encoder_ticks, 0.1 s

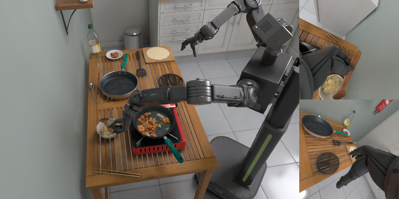R joints 139 18 -119 110 -87 69 -83, 485 -25 301, 0 0 -100, 98 -17 0, 81, tips 13 -10 103, 18 89 104, 3 90 105, -11 90 102, -24 88 86. L joints -33 128 -3 87 76 -50 -136, 523 640 225, 74 58 -33, 58 -31 75, 0, tips 13 -33 104, 18 -43 106, 4 -44 104, -11 -40 102, -24 -40 92. Torso joints 627. Camera -32 1091 1108, 42 -57 -71, -81 -58 -1
3626,2254,698,3304,1053,2833,1102,81,13,-10,103,18,89,104,3,90,105,-11,90,102,-24,88,86,1677,3508,2019,3033,2912,1476,501,0,13,-33,104,18,-43,106,4,-44,104,-11,-40,102,-24,-40,92,627

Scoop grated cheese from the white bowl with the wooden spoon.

3626,2255,698,3304,1053,2833,1102,81,13,-10,103,18,89,104,3,90,105,-11,90,102,-24,88,86,1672,3503,2005,2977,2937,1502,310,0,15,-70,80,15,-15,88,4,-32,97,-10,-36,100,-23,-41,92,627
